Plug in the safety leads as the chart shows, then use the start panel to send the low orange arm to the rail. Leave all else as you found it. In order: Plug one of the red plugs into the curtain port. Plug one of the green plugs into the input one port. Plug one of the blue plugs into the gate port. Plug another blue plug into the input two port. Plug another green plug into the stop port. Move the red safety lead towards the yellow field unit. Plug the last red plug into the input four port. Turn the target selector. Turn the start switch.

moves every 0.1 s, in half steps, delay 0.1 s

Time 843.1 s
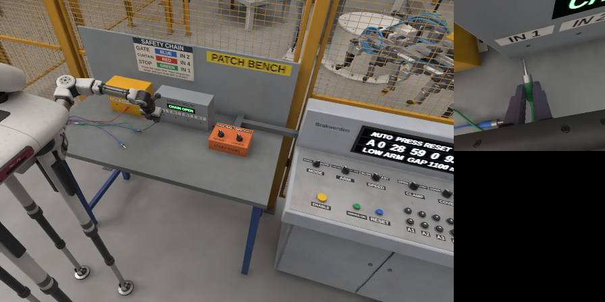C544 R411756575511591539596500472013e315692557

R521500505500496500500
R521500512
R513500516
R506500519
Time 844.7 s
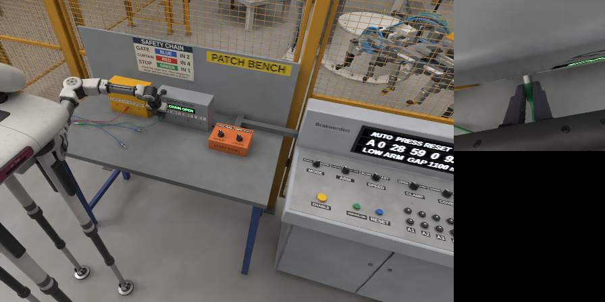C544 R417756585510592537596500473013e321695558

R499498504
R498498499
hold
R497496498
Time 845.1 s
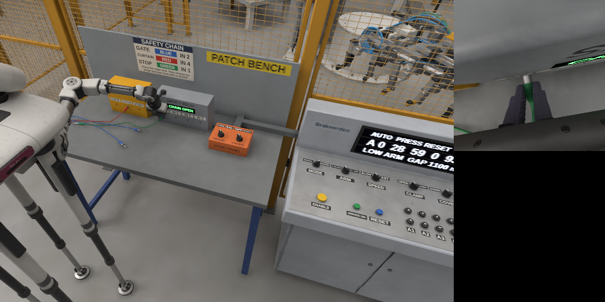C544 R417756585511591539596500473013e321695558

hold
hold
hold
R498498499500500500500
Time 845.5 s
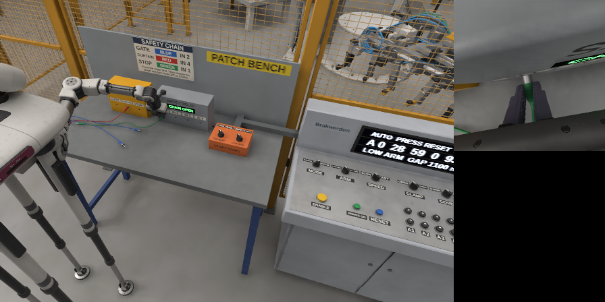C544 R417756585511591539596499473013e321695558

hold
hold
hold
R500500500500500500500
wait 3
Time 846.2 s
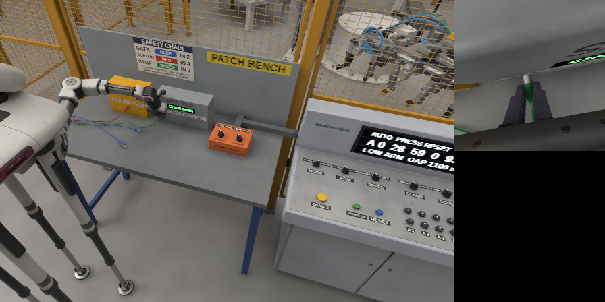C544 R417756585512591539596499473013e320695558

R500500500500500500521
hold
hold
hold
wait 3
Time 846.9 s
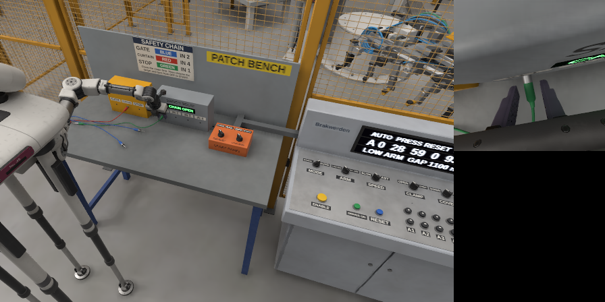C544 R417756585512591539596499473034e320695558

hold
hold
hold
R498500499502498501500
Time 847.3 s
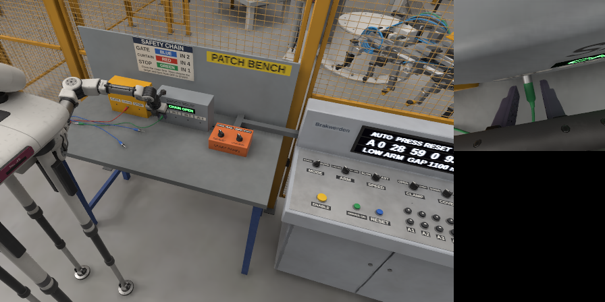C544 R417756585512591539596499473034e320695558

R497500501
hold
hold
hold
